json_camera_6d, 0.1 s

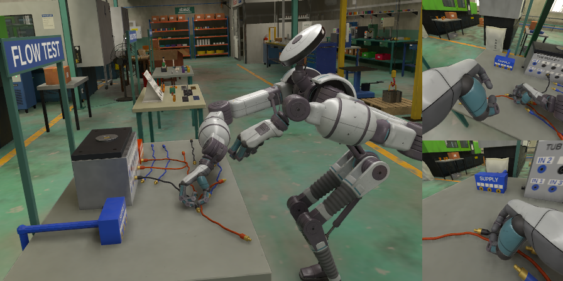R -58 255 1508, 17 95 -28, -97 11 -20, 0, tips 25 43 133, 27 70 135, 9 54 93. L 103 57 1358, -31 68 66, 77 -22 60, 9, tips 24 -37 133, 26 -80 135, 9 -54 92. Base. Camera 667, -5 -96 -28
{"right": {"position": [-0.058, 0.255, 1.508], "rotation": [0.154, -0.306, -0.939, -0.974, 0.114, -0.197], "gripper": 0.000, "thumb": [0.025, 0.043, 0.133], "index": [0.027, 0.070, 0.135], "middle": [0.009, 0.054, 0.093]}, "left": {"position": [0.103, 0.057, 1.358], "rotation": [-0.555, -0.695, 0.457, 0.771, -0.224, 0.596], "gripper": 0.009, "thumb": [0.024, -0.037, 0.133], "index": [0.026, -0.080, 0.135], "middle": [0.009, -0.054, 0.092]}, "base": [0.000, 0.000, 0.000]}

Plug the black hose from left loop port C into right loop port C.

{"right": {"position": [-0.059, 0.257, 1.509], "rotation": [0.156, -0.305, -0.940, -0.974, 0.111, -0.198], "gripper": 0.000, "thumb": [0.024, 0.047, 0.133], "index": [0.028, 0.065, 0.135], "middle": [0.009, 0.054, 0.093]}, "left": {"position": [0.102, 0.057, 1.358], "rotation": [-0.556, -0.695, 0.457, 0.771, -0.225, 0.596], "gripper": 0.010, "thumb": [0.024, -0.037, 0.133], "index": [0.026, -0.080, 0.135], "middle": [0.009, -0.054, 0.093]}, "base": [0.000, 0.000, 0.000]}
